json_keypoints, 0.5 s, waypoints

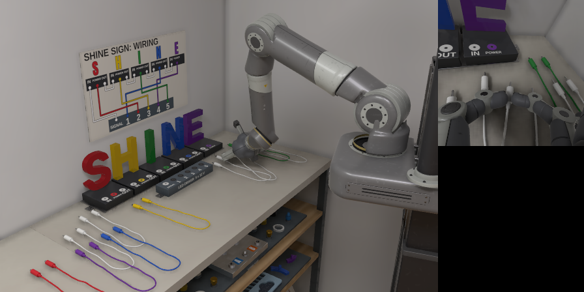R 594 -403 27, 58 -58 -57, -60 -78 18, 4, tips 0 -17 160, 30 126 155, 0 10 161, -30 123 158. Base. Camera 57 1248 804, 31 -86 -40, -94 -34 -1
{"arm": {"points": [524.6, -333.6, 95.3, 601.3, -394.1, 24.6, 586.8, -412.7, 28.8], "thumb": [0.0, -16.9, 159.8], "index": [30.3, 126.3, 155.4], "middle": [0.0, 10.4, 161.3], "ring": [-30.3, 123.2, 158.4]}, "base": [0.0, 0.0, 0.000]}

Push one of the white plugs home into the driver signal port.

{"arm": {"points": [597.3, -263.4, 208.5, 631.1, -305.5, 100.8, 615.9, -318.3, 103.0], "thumb": [0.0, 9.9, 139.3], "index": [30.3, 125.9, 155.8], "middle": [0.0, -27.4, 128.6], "ring": [-30.3, 126.3, 155.2]}}
